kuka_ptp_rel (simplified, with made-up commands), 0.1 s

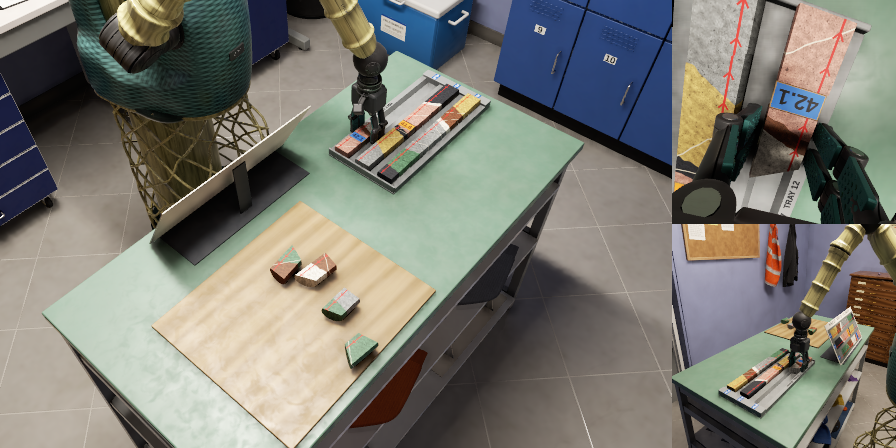R joints 144 -13 26 117 -12 -26 138, 584 64 39, 0 0 -100, -99 14 0, 58. Torso joints 609. Base. Camera 1223 -1081 1210, -35 54 -77, 84 54 0

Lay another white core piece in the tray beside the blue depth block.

GRIP(61.9)
